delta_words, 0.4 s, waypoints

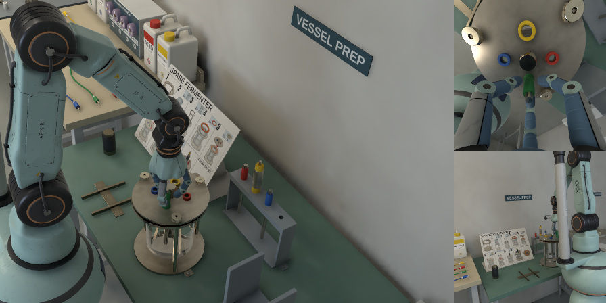R -72 996 987, 0 100 0, 73 0 -68, 31, tips 0 -24 147, 20 11 147, -21 12 146. Base. Camera 2036, 5 65 76, 100 -8 0

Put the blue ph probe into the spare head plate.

R up 12 open 4t500497500i503502500m497501500 B500500500
